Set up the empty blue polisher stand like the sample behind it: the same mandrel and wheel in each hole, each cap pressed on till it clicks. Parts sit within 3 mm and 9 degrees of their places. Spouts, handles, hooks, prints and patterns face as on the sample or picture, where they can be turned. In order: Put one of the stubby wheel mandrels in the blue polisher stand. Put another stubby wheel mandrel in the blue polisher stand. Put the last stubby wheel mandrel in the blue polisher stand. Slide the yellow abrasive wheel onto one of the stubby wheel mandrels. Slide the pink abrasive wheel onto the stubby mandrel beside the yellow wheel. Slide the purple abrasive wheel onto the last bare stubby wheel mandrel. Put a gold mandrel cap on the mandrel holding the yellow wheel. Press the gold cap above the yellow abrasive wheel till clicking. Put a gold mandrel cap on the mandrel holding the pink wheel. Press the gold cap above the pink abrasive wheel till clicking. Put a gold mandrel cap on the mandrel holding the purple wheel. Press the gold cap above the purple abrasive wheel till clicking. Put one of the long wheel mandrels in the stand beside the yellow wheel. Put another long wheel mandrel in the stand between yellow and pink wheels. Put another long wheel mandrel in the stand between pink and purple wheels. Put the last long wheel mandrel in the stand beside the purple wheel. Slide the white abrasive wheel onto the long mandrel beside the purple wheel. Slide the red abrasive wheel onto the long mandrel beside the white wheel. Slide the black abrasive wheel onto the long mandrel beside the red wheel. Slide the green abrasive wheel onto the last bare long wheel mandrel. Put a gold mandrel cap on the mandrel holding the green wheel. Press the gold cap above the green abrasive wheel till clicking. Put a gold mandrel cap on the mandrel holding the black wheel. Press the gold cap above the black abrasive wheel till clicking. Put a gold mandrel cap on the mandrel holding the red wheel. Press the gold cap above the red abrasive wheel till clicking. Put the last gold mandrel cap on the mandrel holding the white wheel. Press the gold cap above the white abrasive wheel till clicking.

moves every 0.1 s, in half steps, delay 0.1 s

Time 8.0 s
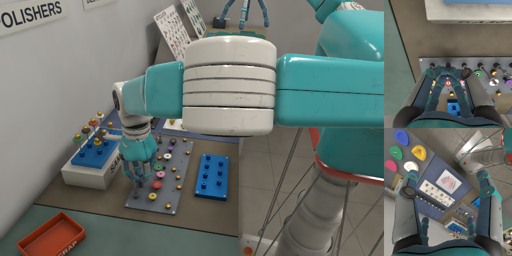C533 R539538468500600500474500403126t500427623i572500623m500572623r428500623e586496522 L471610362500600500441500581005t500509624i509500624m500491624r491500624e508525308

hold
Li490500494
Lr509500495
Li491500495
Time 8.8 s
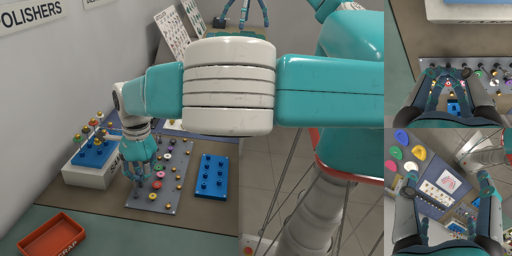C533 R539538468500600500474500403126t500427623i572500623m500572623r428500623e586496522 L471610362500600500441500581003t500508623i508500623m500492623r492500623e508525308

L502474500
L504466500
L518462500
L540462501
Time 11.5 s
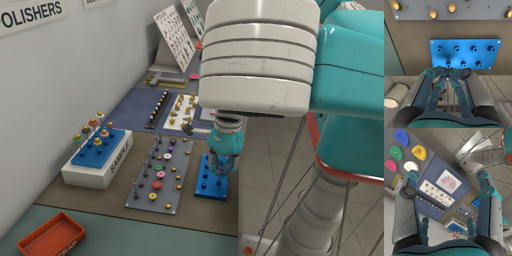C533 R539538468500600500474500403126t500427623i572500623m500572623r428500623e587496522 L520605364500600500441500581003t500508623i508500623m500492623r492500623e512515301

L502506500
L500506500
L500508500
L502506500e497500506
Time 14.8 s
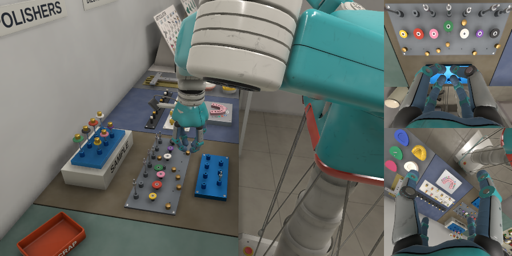C533 R539538468500600500474500403126t500427623i572500623m500572623r428500623e586496522 L497596377501600500441501581015t500514623i514500623m500486623r486500623e509513311

L420500549
L428510544
L444522534
L463528520
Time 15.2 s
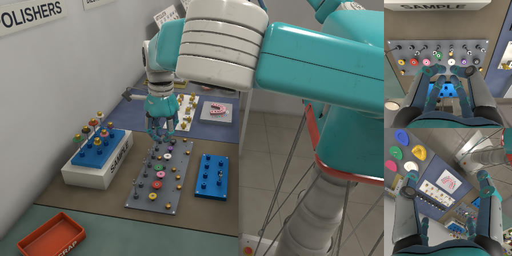C533 R539538468500600500474500403126t500427623i572500623m500572623r428500623e586496522 L480597387501600500441501581015t500514623i514500623m500486623r486500623e506519324

L483524508
L496514502
hold
L502500500
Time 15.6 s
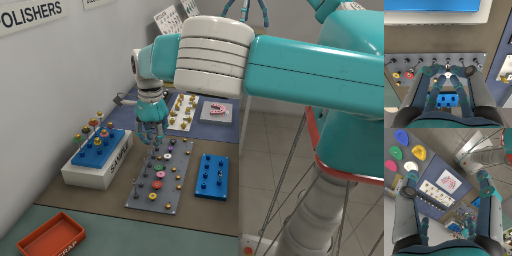C533 R539538468500600500474500403126t500427623i572500623m500572623r428500623e586496522 L475603390501600500441501581015t500514623i514500623m500486623r486500623e505524329

L502498500
hold
hold
L500512498
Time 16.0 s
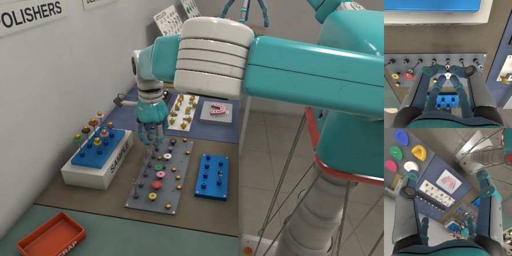C533 R539538468500600500474500403126t500427623i572500623m500572623r428500623e586496522 L475603390500600500441500581015t500514623i514500623m500486623r486500623e505524329

L500526498
L502530498
L502526500
L500518500
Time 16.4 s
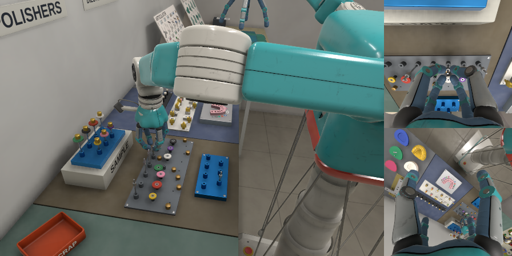C533 R539538468500600500474500403126t500427623i572500623m500572623r428500623e586496522 L475608390500600500441500581015t500514623i514500623m500486623r486500623e505527329

L500510500t500495500i496500500m500505500r504500500
Li495500500r505500500
L502496498t500494500i495500500m500506500r505500500
Lt500494500i494500500m500506500r506500500
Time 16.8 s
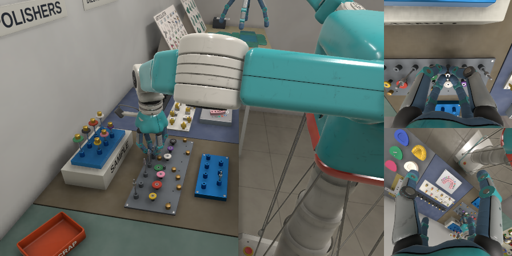C533 R539538468500600500474500403126t500427623i572500623m500572623r428500623e586496522 L474611390500600500441500581009t500511623i512500624m500488624r488500623e505529330

Lt500494500i494500500m500506500r506500500
Lt500498498i497500498m500504498r503500498
Lt500495496i492500495m500509494r508500495
Lt500492494i488500492m500513491r512500492
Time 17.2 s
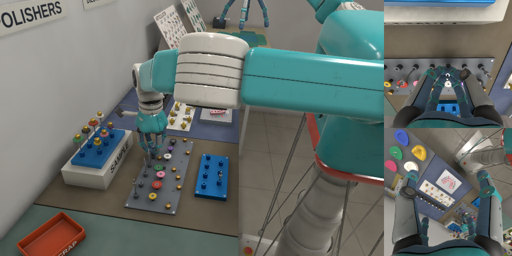C533 R539538468500600500474500403126t500427623i572500623m500572623r428500623e586496522 L474611390500600500441500581004t500508625i509500625m500491625r491500625e505529329

L502492500i489500494m500512493r511500494
L502484500i490500494m500511494r510500494
L502474500t500493496
L504468498
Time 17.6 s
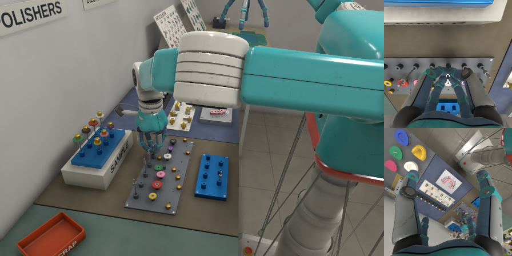C533 R539538468500600500474500403126t500427623i572500623m500572623r428500623e586496522 L475609390500600500441500581003t500508623i508500623m500492623r492500623e505528329

L517462494e503468488
L538460486
L565470476
L588484468
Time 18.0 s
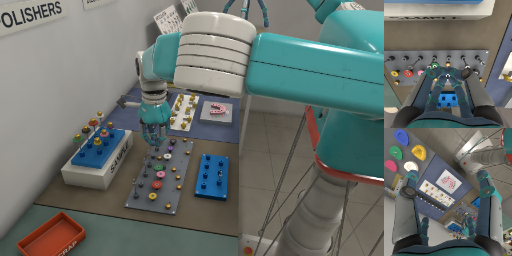C533 R539538468500600500474500403126t500427623i572500623m500572623r428500623e586496522 L478602388500600500441500581003t500508623i508500623m500492623r492500623e506522326

L599492463
L601496464
L601498464
L599500463e510480471
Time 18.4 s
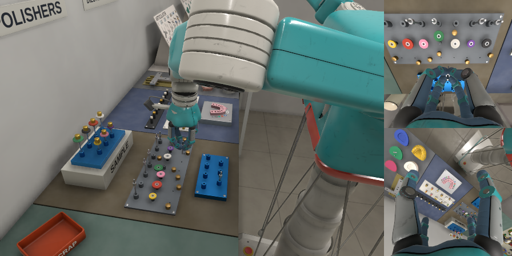C533 R539538468500600500474500403126t500427623i572500623m500572623r428500623e586496522 L498600381500600500441500581003t500508623i508500623m500492623r492500623e508515316

L591502466e508482481
L576506473
L552512482
L529514489
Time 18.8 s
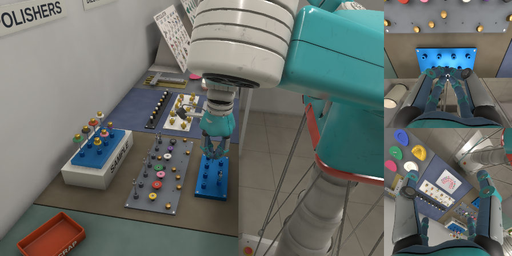C533 R540538468500600500474500403126t500427623i572500623m500572623r428500623e586496522 L517601374500600500441500581003t500508623i508500623m500492623r492500623e510512311

L513508495
hold
hold
L502498500
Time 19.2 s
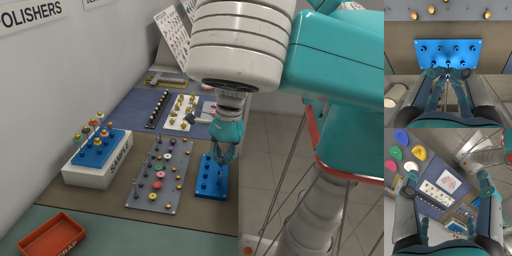C533 R539538468500600500474500403126t500427623i572500623m500572623r428500623e586496522 L521603373500600500441500581003t500508623i508500623m500492623r492500623e509513311

hold
hold
hold
L500502500
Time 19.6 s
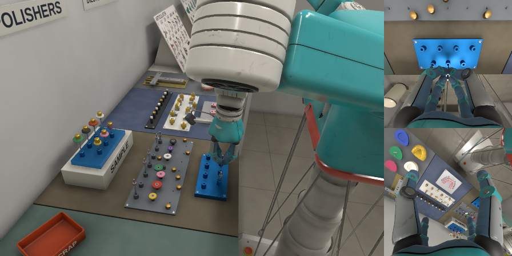C533 R539538468500600500474500403126t500427623i572500623m500572623r428500623e586496522 L521603373500600500441500581003t500508623i508500623m500492623r492500623e509513311

L500506498
L500508498
L502506498
L502506500
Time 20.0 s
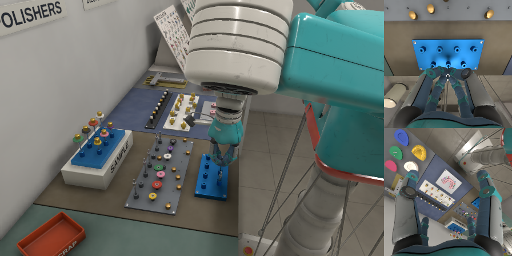C533 R539538468500600500474500403126t500427623i572500623m500572623r428500623e587496522 L521605373500600500441500581003t500508623i508500623m500492623r492500623e509514311

L502508500
L500508500
L500506498
L502506500
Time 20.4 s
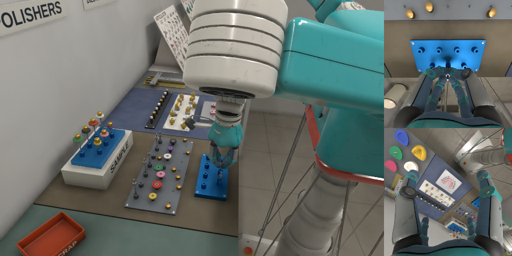C533 R539538468500600500474500403126t500427623i572500623m500572623r428500623e587496522 L521607373500600500441500581003t500508623i508500623m500492623r492500623e509516312

L502506500
L502504500
hold
hold
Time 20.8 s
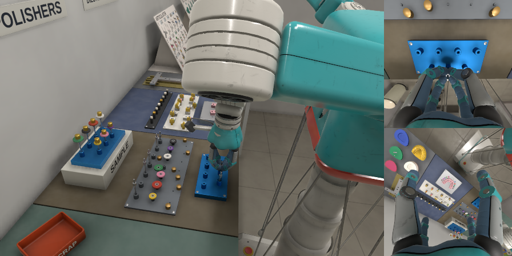C533 R539538468500600500474500403126t500427623i572500623m500572623r428500623e587496522 L521609373500600500441500581003t500508623i508500623m500492623r492500623e508517312

hold
Lt500496498i495500497m500506497r505500497
L500498500t500499500i499500500m500501500r501500500
Lt500502500i501500500m500498500r499500500
Lt500503500i503500500m500497500r497500500
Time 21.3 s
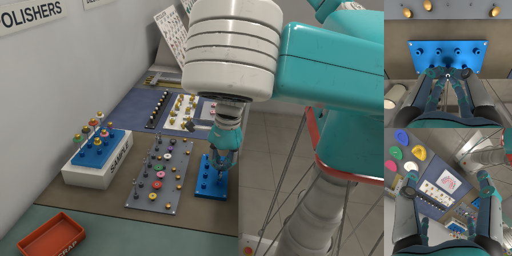C533 R539538468500600500474500403126t500427623i572500623m500572623r428500623e587496522 L521609373500600500441500581005t500509624i509500623m500491624r491500623e508517312

Lt500504499i504500499m500496499r496500499
Lt500504500i504500500m500496500r496500500
Lt500503500r497500500
Lm500498500
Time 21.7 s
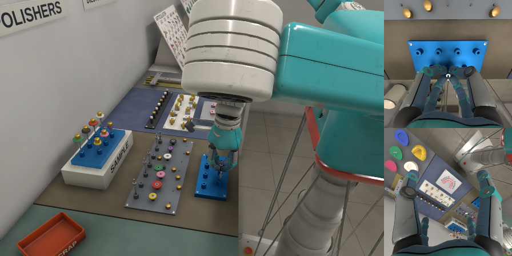C533 R539538468500600500474500403126t500427623i572500623m500572623r428500623e587496522 L521609373500600500441500581012t500513623i512500623m500487623r487500623e508517312

hold
L502498500i501500500
hold
hold
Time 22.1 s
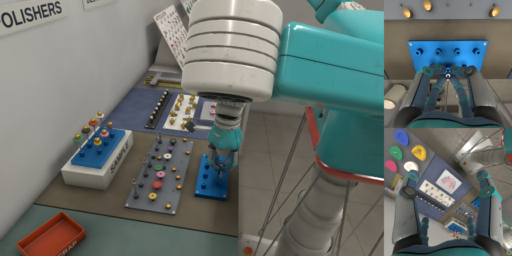C533 R539538468500600500474500403126t500427623i572500623m500572623r428500623e586496522 L521609373500600500441500581015t500514623i514500623m500486623r486500623e508517312

hold
L502494498
L502488498
L502474500
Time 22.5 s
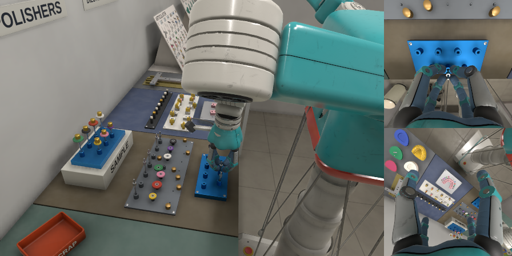C533 R539538468500600500474500403126t500427623i572500623m500572623r428500623e587496522 L521608373500600500441500581015t500514623i514500623m500486623r486500623e508517312

L500460502
L491448509e510466497
L478444519e509466505
L453458539e502482520
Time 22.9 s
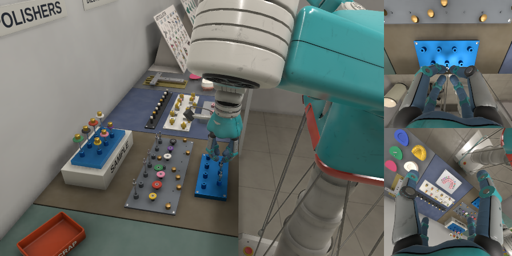C533 R540538468500600500474500403126t500427623i572500623m500572623r428500623e586496522 L519600375500600500441500581015t500514623i514500623m500486623r486500623e510512311

L433474554
L424486565
L420494567
L420498565
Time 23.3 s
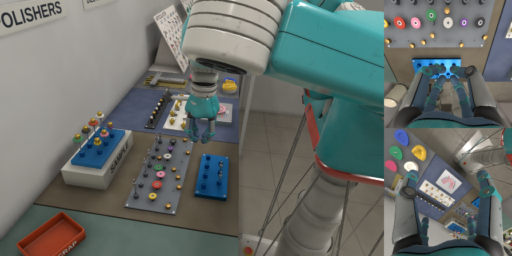C533 R539538468500600500474500403126t500427623i572500623m500572623r428500623e586496522 L504595387500600500441500581015t500514623i514500623m500486623r486500623e509511319

L422498565
L422498565
L422502563
L433516554
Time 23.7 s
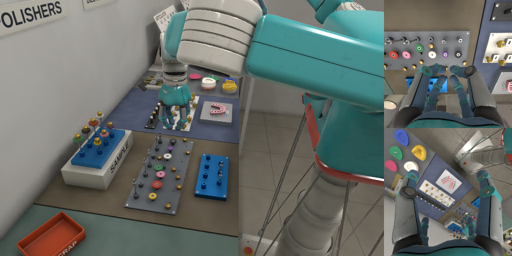C533 R539538468500600500474500403126t500427623i572500623m500572623r428500623e587496522 L487596401501600500441501581015t500514623i514500623m500486623r486500623e507518333

L449530540
L471532523
L489526509
L498514500
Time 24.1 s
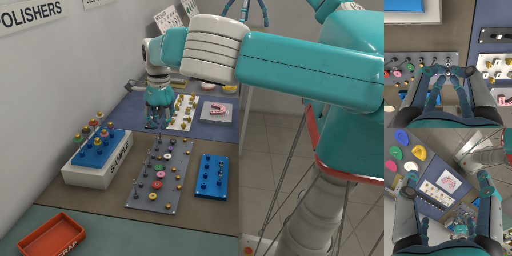C533 R539538468500600500474500403126t500427623i572500623m500572623r428500623e587496522 L478602408501600500441501581015t500514623i514500623m500486623r486500623e507526345

hold
hold
hold
hold
L500510500
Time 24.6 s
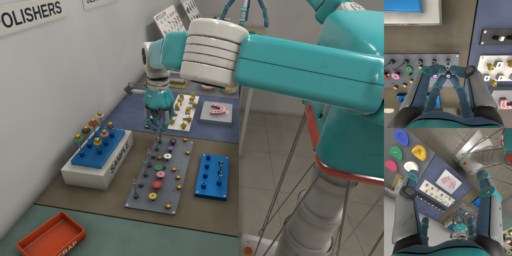C533 R539538468500600500474500403126t500427623i572500623m500572623r428500623e586496522 L477603408500600500441500581015t500514623i514500623m500486623r486500623e507528345

L502524500
L502530498
L502526498
L502516500
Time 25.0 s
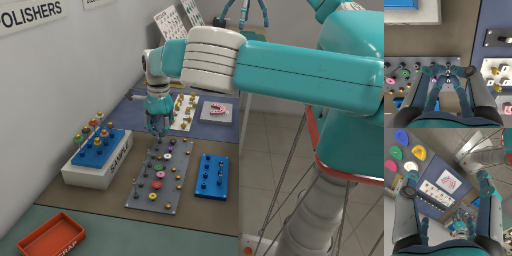C533 R539538468500600500474500403126t500427623i572500623m500572623r428500623e586496522 L477609408500600500441500581015t500514623i514500623m500486623r486500623e507530346

L502508500t500496500i496500500m500504500r504500500
Lt500495500i495500500m500505500r505500500
Lt500495500i495500500m500505500
Lt500495500i494500500m500506500r505500500
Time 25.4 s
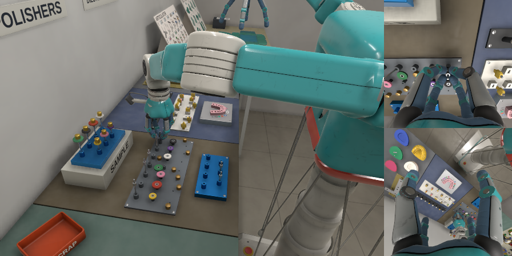C533 R539538468500600500474500403126t500427623i572500623m500572623r428500623e586496522 L477611408500600500441500581008t500510623i511500623m500489623r489500623e507532346

Lt500495500i494500500m500506500r505500500
Lt500499499i498500499m500502499r502500499
Lt500496497i493500496m500507496r507500496
L500496500t500492495i489500492m500512492r511500493
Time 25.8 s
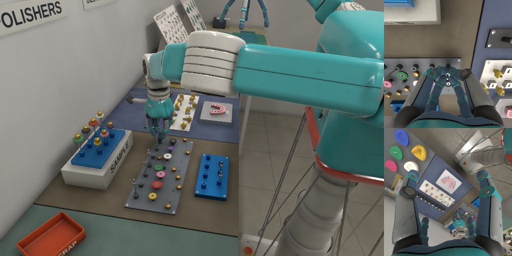C533 R539538468500600500474500403126t500427623i572500623m500572623r428500623e586496522 L477611408500600500441500581005t500509624i509500624m500490625r491500624e507532346

L500492500i489500493m500511493
L502484500t500493496i490500494r510500494
L502474498
L504468497r509500495
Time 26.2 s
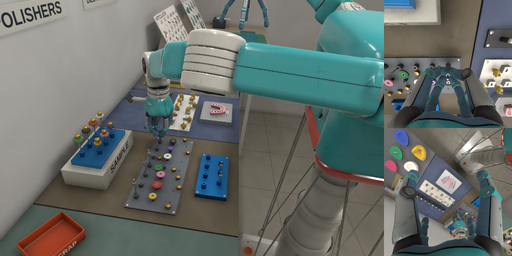C533 R539538468500600500474500403126t500427623i572500623m500572623r428500623e586496522 L477609408500600500441500581003t500508623i508500623m500491623r492500623e507531346

L519462490m500510495
L539460480e498454468
L565470463
L587484450
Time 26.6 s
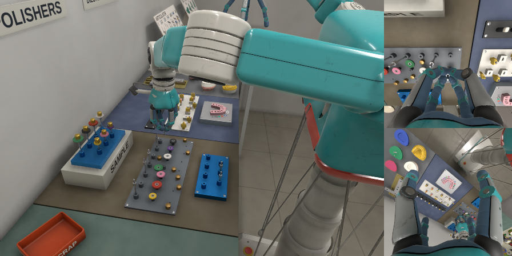C533 R539537468500600500474500403126t500427623i572500623m500572623r428500623e586496522 L483601405500600500441500581003t500508623i508500623m500491623r492500623e507525342

L595496445
L597498445
L597498445
L595498445
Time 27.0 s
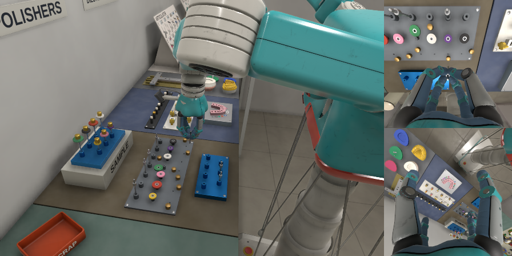C533 R539538468500600500474500403126t500427623i572500623m500572623r428500623e587496522 L503601394500600500441500581003t500508623i508500623m500491623r492500623e507516329

L587502450
L575506459e505486478
L552510472e503494492
L530512483
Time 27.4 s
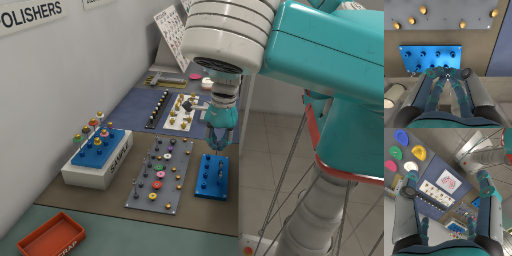C533 R540538468500600500474500403126t500427623i572500623m500572623r428500623e587496522 L520602384500600500441500581003t500508623i508500623m500491623r492500623e508512322

L513508491
hold
hold
L502498500
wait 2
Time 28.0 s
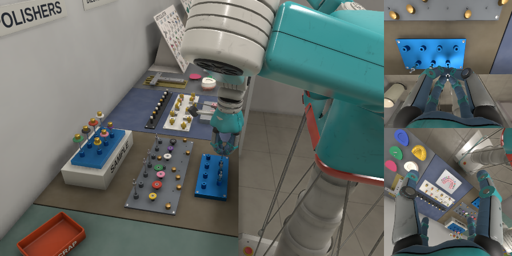C533 R539538468500600500474500403126t500427623i572500623m500572623r428500623e587496522 L523603382500600500441500581003t500508623i508500623m500491623r492500623e508512322

L502500500
L500504500
L500506498
L500506498
L502506500
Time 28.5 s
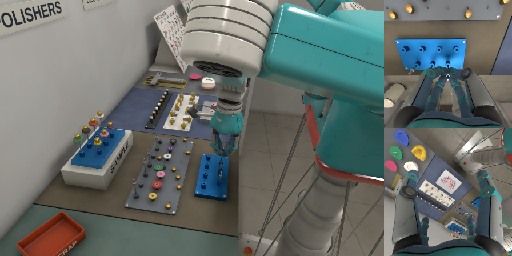C533 R539538468500600500474500403126t500427623i572500623m500572623r428500623e586496522 L522605382500600500441500581003t500508623i508500623m500491623r492500623e508513322

L502508500
L500508500
L500506500
L502506500
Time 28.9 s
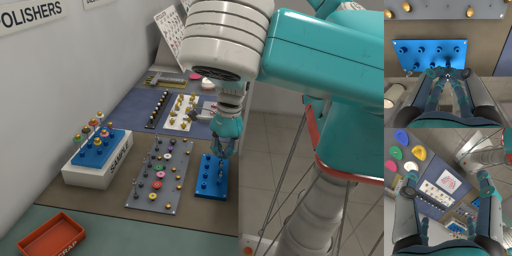C533 R539538468500600500474500403126t500427623i572500623m500572623r428500623e586496522 L522607382500600500441500581003t500508623i508500623m500491623r492500623e507515322

L502506500
L500504500
L502502500
hold
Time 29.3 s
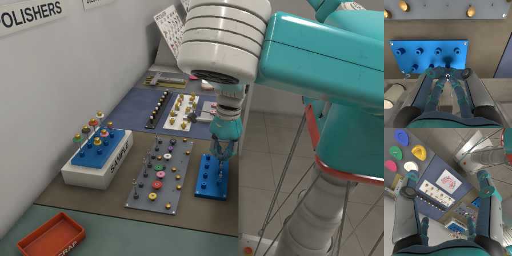C533 R539538468500600500474500403126t500427623i572500623m500572623r428500623e586496522 L522608383500600500441500581003t500508623i508500623m500491623r492500623e507516323

hold
hold
Lt500497498i495500497m500505497r505500497
L500498500t500499500i499500500m500501500r501500500
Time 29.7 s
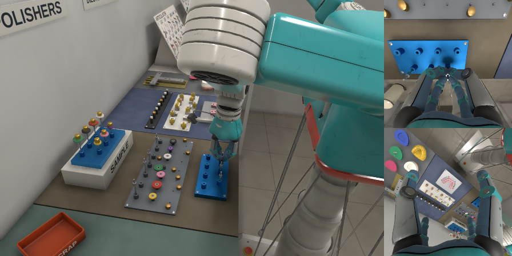C533 R539538468500600500474500403126t500427623i572500623m500572623r428500623e586496522 L523609383500600500441500581003t500508623i508500623m500491623r492500623e507516323

Lt500501500i501500500m500498500r499500500
Lt500503500i503500500m500497500r497500500
Lt500504500i504500500m500496500r496500500
Lt500504500i504500500m500496500r496500500
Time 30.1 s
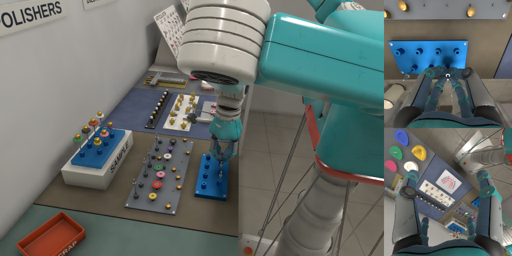C533 R540538468500600500474500403126t500427623i572500623m500572623r428500623e586496522 L522609383500600500441500581008t500510623i510500623m500489623r490500623e507516323

Li503500500
hold
L502496498t500501500
L502490498i501500500
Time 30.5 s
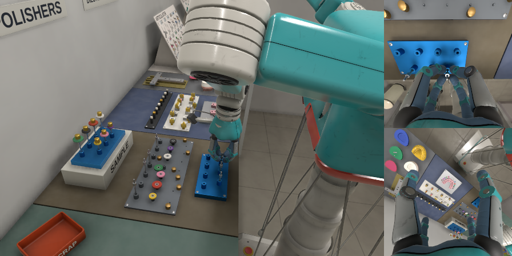C533 R539538468500600500474500403126t500427623i572500623m500572623r428500623e586496522 L522609383500600500441500581014t500513623i513500623m500486623r486500623e507516323

L502476500
L500464500t500502500i502500500m500498500r498500500
L487460490t500506500i506500500m500495500r494500500
L471462476t500505500i505500500
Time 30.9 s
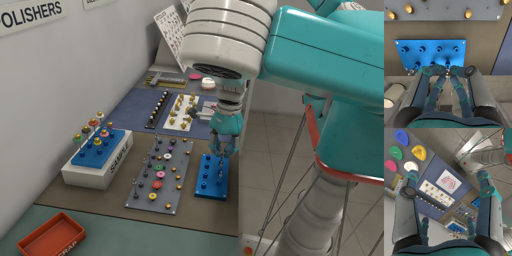C533 R540538468500600500474500403126t500427623i572500623m500572623r428500623e586496522 L522604382500600500441500581016t500515623i515500623m500485623r485500623e508514322

L448472462r496500500
L430484449e513492441
L422494442
L420496442
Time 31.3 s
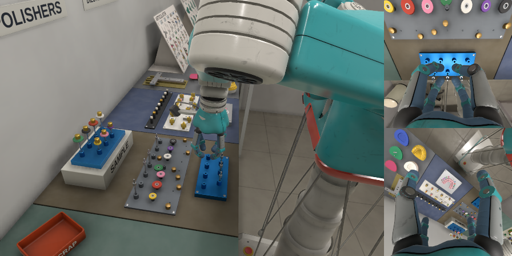C533 R539538468500600500474500403126t500427623i572500623m500572623r428500623e586496522 L510599373500600500441500581025t500519623i519500623m500481623r481500623e510510311

L421498440
L420498442
L420502442
L422506444
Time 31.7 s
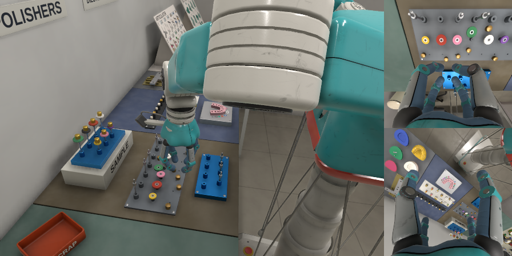C533 R539538468500600500474500403126t500427623i572500623m500572623r428500623e587496522 L492599361501600500441500581025t500519623i519500623m500481623r481500623e513513300

L437520452
L456536467
L476538481e493518505
L491528493
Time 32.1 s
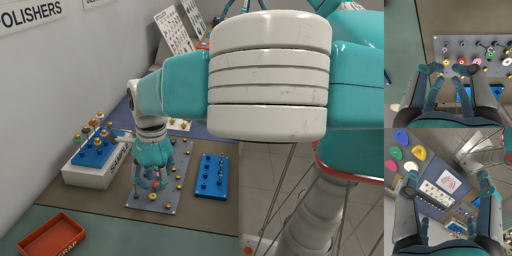C533 R539538468500600500474500403126t500427623i572500623m500572623r428500623e587496522 L480605351501600500441501581025t500519623i519500623m500481623r481500623e513518296

L498512500
L502504500
hold
hold
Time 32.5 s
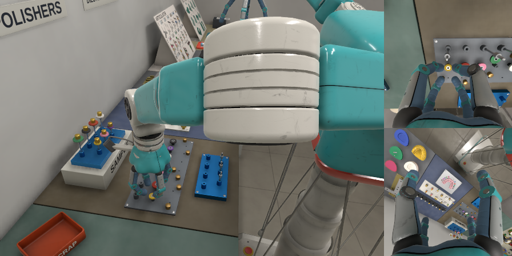C533 R539538468500600500474500403126t500427623i572500623m500572623r428500623e587496522 L479608351500600500441500581025t500519623i519500623m500481623r481500623e512519297

hold
L502508500
L502520500
L502526498
L502522500500500502500
